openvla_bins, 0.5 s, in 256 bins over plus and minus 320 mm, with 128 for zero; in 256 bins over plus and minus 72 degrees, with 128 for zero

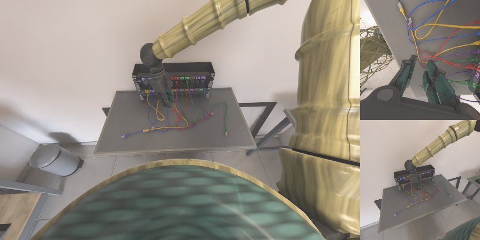R -62 -94 655, 20 66 72, 46 -71 53, 27. Base. Head -3 54. Camera 674, 0 -59 -81

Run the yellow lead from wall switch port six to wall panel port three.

85 159 122 127 104 73 60 128 128 128 128 128
